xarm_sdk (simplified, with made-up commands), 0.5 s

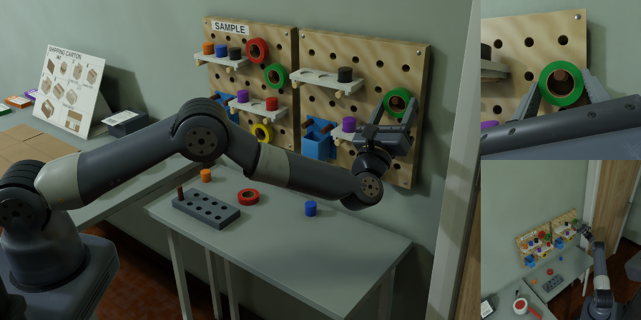R 389 -704 366, 80 -34 48, -51 -82 25, 62. Camera -618 -588 793, 85 20 -48, 19 -98 -8
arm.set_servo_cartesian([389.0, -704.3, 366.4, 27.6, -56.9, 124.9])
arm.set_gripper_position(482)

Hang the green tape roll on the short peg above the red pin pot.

arm.set_servo_cartesian([388.7, -704.1, 366.1, 27.6, -56.9, 124.9])
arm.set_gripper_position(598)
